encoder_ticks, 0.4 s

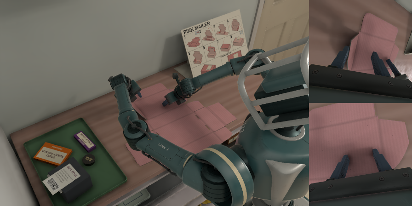R joints 96 11 -122 75 -113 50 80, 628 -49 18, 56 1 -83, 1 -100 0, 60. L joints 81 17 -76 39 -84 68 17, 685 123 73, 25 -44 -86, -5 -90 44, 57. Torso joints 372. Base. Camera -244 635 1021, 61 -41 -68, -56 -83 0
3146,2172,663,2903,763,2614,2960,60,2968,2242,1188,2492,1091,2819,2243,57,372,0,0,2048

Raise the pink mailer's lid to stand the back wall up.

3124,2168,659,2884,789,2611,2939,60,2936,2214,1215,2428,1126,2799,2186,31,371,0,0,2048
